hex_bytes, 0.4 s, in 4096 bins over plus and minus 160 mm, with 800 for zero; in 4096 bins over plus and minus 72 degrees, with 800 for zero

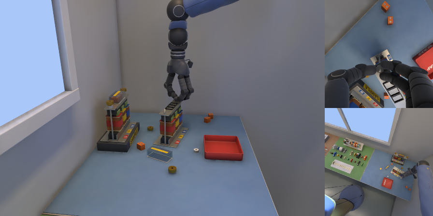R 60 336 1050, 0 100 0, 61 0 -79, 6, tips 0 -16 159, 15 12 160, -15 12 160. Base. Camera 1322, 0 34 94, 100 1 0

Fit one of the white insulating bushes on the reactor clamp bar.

7FD7FC7C7800800800DA98007AA80480086D80380086D802800800800
